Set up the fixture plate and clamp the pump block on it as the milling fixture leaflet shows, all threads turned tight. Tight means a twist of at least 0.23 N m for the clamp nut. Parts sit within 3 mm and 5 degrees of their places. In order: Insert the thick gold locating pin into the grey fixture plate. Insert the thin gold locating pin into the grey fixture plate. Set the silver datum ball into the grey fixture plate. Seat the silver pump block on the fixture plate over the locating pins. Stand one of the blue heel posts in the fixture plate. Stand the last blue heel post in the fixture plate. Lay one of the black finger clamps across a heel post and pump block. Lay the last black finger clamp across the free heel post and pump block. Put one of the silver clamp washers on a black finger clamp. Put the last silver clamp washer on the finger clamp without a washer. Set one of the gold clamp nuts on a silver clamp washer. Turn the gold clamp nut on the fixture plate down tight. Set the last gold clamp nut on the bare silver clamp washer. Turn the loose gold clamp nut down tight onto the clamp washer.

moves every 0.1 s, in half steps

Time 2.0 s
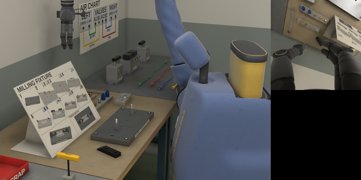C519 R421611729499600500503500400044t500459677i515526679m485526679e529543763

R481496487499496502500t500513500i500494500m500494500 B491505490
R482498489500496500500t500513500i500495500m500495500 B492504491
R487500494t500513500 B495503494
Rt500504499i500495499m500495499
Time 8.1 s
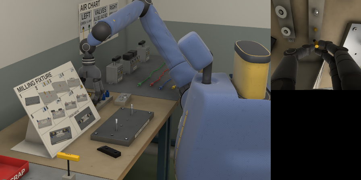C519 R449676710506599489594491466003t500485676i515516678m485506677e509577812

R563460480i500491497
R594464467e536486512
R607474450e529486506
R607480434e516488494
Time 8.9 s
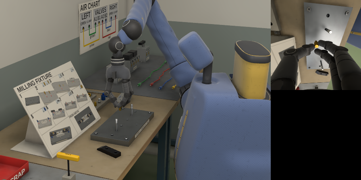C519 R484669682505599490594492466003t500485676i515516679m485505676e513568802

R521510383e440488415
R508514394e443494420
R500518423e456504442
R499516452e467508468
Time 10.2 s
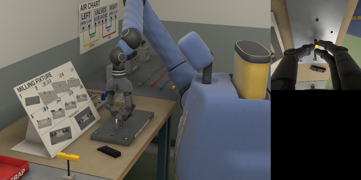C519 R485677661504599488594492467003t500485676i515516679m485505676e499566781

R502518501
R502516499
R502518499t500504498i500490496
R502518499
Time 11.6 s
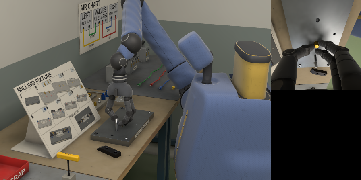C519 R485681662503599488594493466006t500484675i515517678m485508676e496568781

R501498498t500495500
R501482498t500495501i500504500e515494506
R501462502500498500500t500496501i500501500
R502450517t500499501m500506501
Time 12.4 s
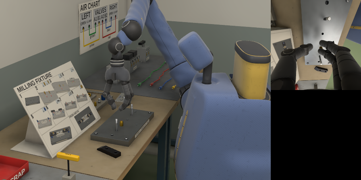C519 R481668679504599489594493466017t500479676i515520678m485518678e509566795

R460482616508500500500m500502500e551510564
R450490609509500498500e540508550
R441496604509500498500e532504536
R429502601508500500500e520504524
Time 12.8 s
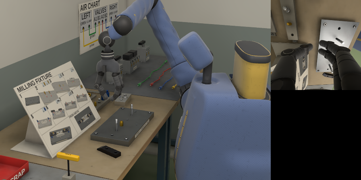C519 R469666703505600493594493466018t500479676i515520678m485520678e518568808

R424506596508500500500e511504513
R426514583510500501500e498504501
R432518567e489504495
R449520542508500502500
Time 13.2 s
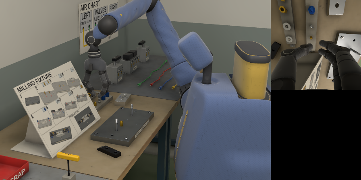C519 R453669719506600496594493466018t500479676i515520678m485520678e519570810

R471520523
R487516509
R495510503
R501506498
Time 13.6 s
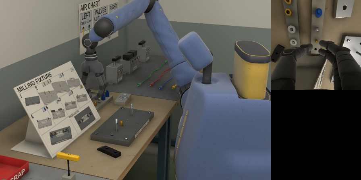C519 R451673722506600498594494466018t500479676i515520678m485520678e516571810

hold
R502500499
hold
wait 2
R499498496
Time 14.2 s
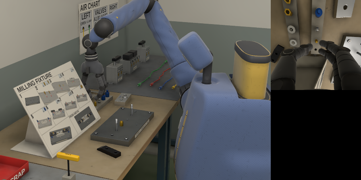C519 R451673722505600499594495466018t500479676i515520678m485520678e516571810

R497498495 B498501499
R493498496500498500500 B497501497
R491496494 B495501496
R485496494500498500500 B493502495
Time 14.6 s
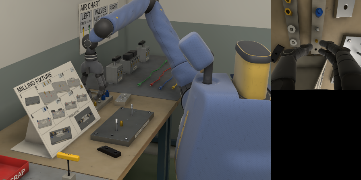C519 R450673721506600498594494466018t500479676i515520678m485520678e517571809

R482498491 B492503494
R478498488500496500500 B491503492
R474498489 B489503491
R472496488500496500500e485496479 B488504490
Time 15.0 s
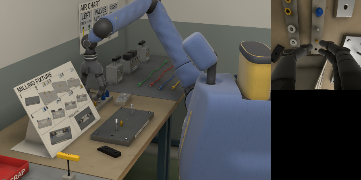C519 R450673721506600498594494466018t500479676i515520678m485520678e520571806

R470498488501496502500 B487505490
R467498485501496502500 B486505489
R467498485500494500500 B485505488
R464496486500494500500 B485505487
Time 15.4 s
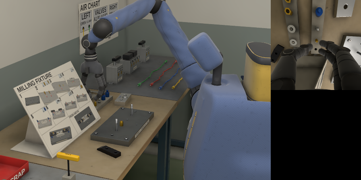C519 R450673721506600499594494467018t500479676i515520678m485520678e526570800

R464496486499496502500 B485505487
R463498484499496502500 B484505488
R463498484500494500500 B484505488
R465498484502494501500e475496468 B485505487
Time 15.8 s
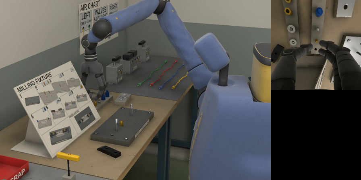C519 R450673721506600498594493467018t500479676i515520678m485520678e531570794

R464498486501496502500e479496471 B485505487
R466498487499496502500 B485505488
R469498485499496502500 B486505489
R470498488500496500500 B487504490
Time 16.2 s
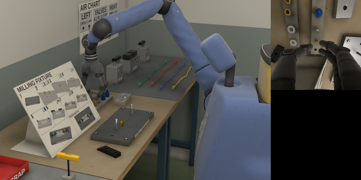C519 R451673721506600498594494466018t500479676i515520678m485520678e537569788

R472498488502496501500 B488504491
R476496489 B490503492
R480496488499498502500 B491503492
R481498493499496502500 B492503493
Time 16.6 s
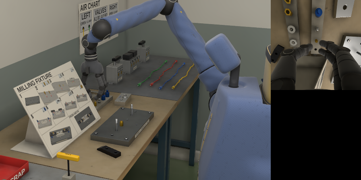C519 R451673721506600499594494466018t500479676i515520678m485520678e541569783

R487498494 B494502495
R489498493 B495501497
R493498496500500500500 B497501498
hold
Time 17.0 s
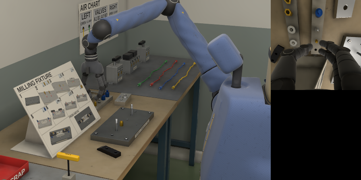C519 R451673721506600498594494466018t500479676i515520678m485520678e542569781

hold
R503498497
hold
hold
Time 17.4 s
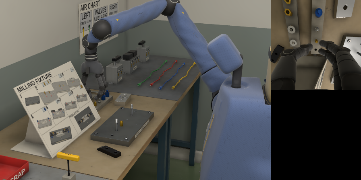C519 R451673721505600498594494466018t500479676i515520678m485520678e542569781

hold
R503514497t500501500i500498500m500498500
R505532495t500502500m500499500
R505540495t500501500m500498500
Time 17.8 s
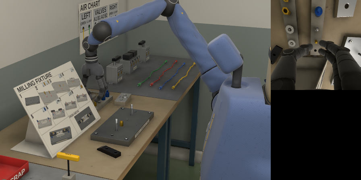C519 R451677721505600499594494466016t500480676i515519678m485519678e541571782

R505534495t500502500i500498500m500499500
R505520497t500500501i500500501
Rt500500501i500500501
Rt500499500i500501500
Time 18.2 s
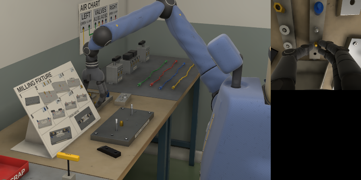C519 R452682721506600499594494466015t500481677i515518679m485518678e539573784

hold
Rt500506499i500494499m500497500
Rt500505500m500496501
Rt500505500i500495500
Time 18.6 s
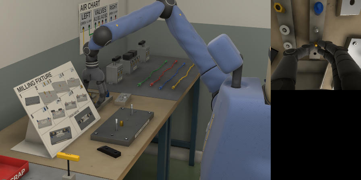C519 R452682721506600498594494466008t500485677i515514678m485516678e539573784

Rt500505500i500495500m500496500
Rt500500499i500501500m500494500
Rt500499500m500494500
Rm500495500
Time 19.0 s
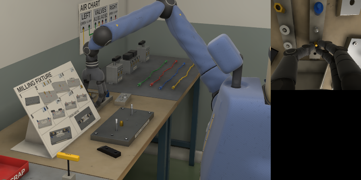C519 R452682721505600498594494466005t500485677i515515678m485510678e539573784

Rt500502499i500497499m500499499
Rt500506498i500494498m500499498
Rt500507497m500498498
Rt500506498
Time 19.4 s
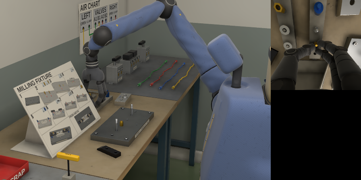C519 R452682721505600498594494466001t500487676i515514678m485508677e539573784

Ri500494498
Rt500504499
hold
hold
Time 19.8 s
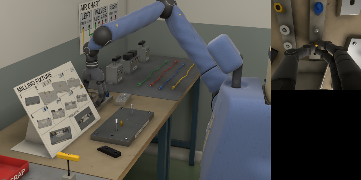C519 R452682721505600498594494466001t500487676i515514678m485507676e539573784

R501484498
R503468497
R512456487
R524454473e518480486
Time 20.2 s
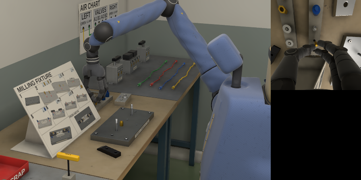C519 R453675719505600498594494466000t500487676i515514678m485507676e541571783

R546460446e522478487
R567466423500500500500e521480491
R580478410e514486493
R584486403e508492494
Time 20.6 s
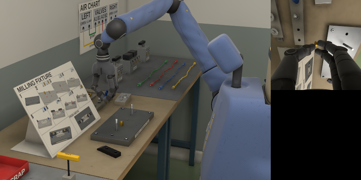C519 R468669703505600499594495466000t500487676i515514678m485507676e546566781

R587494401e500496492
R584500403e494498490
R578508409e488502491
R570516419e482508491
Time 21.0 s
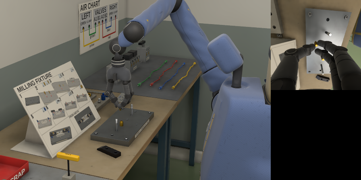C519 R485670684504600499594496466000t500487676i515514678m485507676e546565777

R551520441e480512497
R533520463e481512501
R515516481e486512507
R506510491e490510508
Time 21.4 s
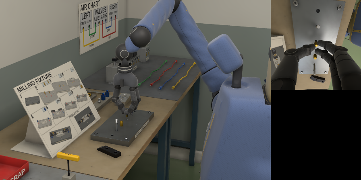C519 R491675678505600499594495466000t500487676i515514678m485507676e543566775

R503506497e494508509
R501502498e496506507
R501500498e497504505
Re499502504
hold
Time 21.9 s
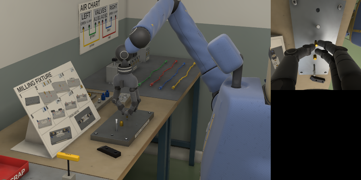C519 R491675678505600498594494466000t500487676i515514678m485507676e543567776

hold
R501506496501500496500
R499516496502500494500
R499520496502500494500
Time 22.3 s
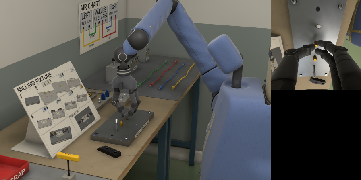C519 R491678677508600499594492466000t500487676i515514678m485507676e541568775

R501516496
R502516499
R502516499
R501510498
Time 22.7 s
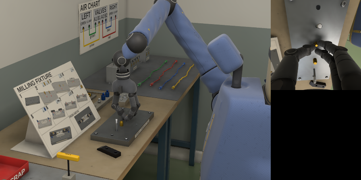C519 R491681678509600499594491466000t500488676i515514678m485507676e538570775

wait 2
Rt500502499i500496499
Rt500499500i500499500
Rt500498500i500502500m500502500
Rt500497500i500503500m500503500
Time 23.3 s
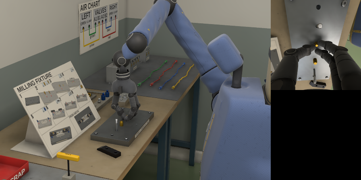C519 R491681677509600499594491466002t500487675i515515678m485507676e538570775

R501500498500502500500t500495500i500504499m500505500
R502498499t500492501i500505500m500509501
R502482499500500500500t500491502i500504500m500509501
R500464500t500491502i500502500m500507501
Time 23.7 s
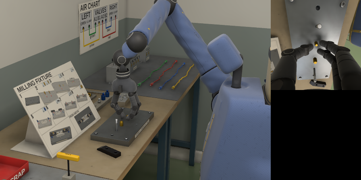C519 R491679678509600499593491466016t500480676i515520678m485516677e538569775

R494454507t500497501m500504501e527480499
R486454521
R468460549499500502500t500502500m500502501
R452468578
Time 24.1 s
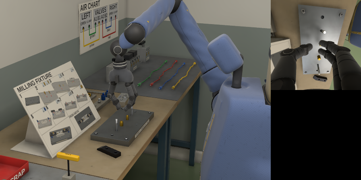C519 R486671685508600498594492466018t500478677i515520678m485519678e545566777

R441478594e526494526
R436484597501500502500
R436490597
R438498599503500503500
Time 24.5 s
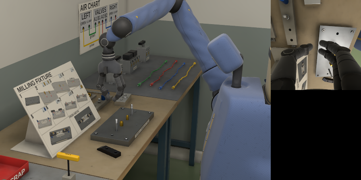C519 R472668707508600497594492466018t500479677i515520678m485519678e549566783

R437504601503500503500e507506514
R438508597
R445512587503500503500
R454518570503500505500
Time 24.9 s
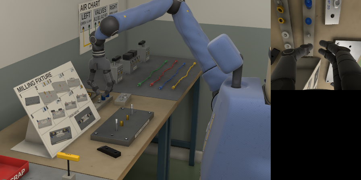C519 R459670726507600497594493466018t500479677i515520678m485519678e549568787

R469520545
R485518525
R494512509
R498508499
